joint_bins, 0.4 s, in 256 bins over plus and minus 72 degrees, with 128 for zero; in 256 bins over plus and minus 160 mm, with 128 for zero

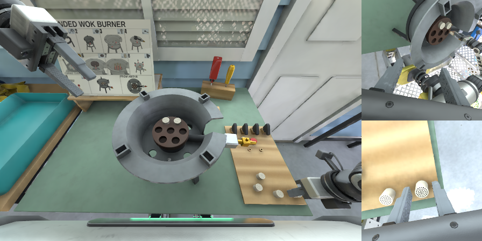R joints 77 111 -120 135 61 -58 31, 171 -398 24, 0 1 -100, -1 -100 -1, 36. L joints 105 68 -89 101 141 -96 35, 350 225 333, -33 -59 -74, 0 -78 63, 62. Torso joints 419. Base. Head 0 52. Camera 115 0 497, 62 0 -79, 0 -100 0

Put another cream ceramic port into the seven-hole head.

128 128 129 128 129 127 128 0 128 128 128 128 128 128 128 144 127 128 128 128 128 128
